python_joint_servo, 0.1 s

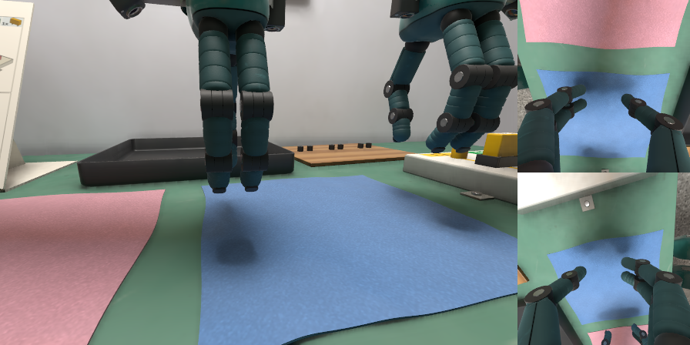R joints 141 95 -97 135 -71 82 78, 376 -243 81, 0 1 -100, -98 19 1, 50, tips 0 -34 145, 12 33 146, -12 33 147. L joints 125 35 -71 110 -81 93 100, 378 -49 60, 0 1 -100, 100 -6 0, 50, tips 0 34 145, 12 -33 147, -12 -33 147. Torso joints 330. Base. Head -14 14. Camera 179 -23 101, 94 -24 -25, -25 -97 0
right.servo_j([2.465, 1.660, -1.699, 2.363, -1.236, 1.438, 1.353])
right.gripper.move(0.050)
right.move_thumb(0.000, -0.034, 0.145)
right.move_index(0.012, 0.033, 0.146)
right.move_middle(-0.012, 0.033, 0.147)
left.servo_j([2.178, 0.604, -1.238, 1.920, -1.418, 1.630, 1.748])
left.gripper.move(0.050)
left.move_thumb(0.000, 0.034, 0.145)
left.move_index(0.012, -0.033, 0.147)
left.move_middle(-0.012, -0.033, 0.147)
torso.move(0.330)
base.move(0.000, 0.000, 0.000)
head.move(-0.248, 0.251)

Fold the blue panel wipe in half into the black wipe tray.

right.servo_j([2.404, 1.645, -1.714, 2.393, -1.301, 1.383, 1.299])
left.servo_j([2.156, 0.603, -1.254, 1.935, -1.449, 1.610, 1.767])
left.move_index(0.012, -0.034, 0.146)
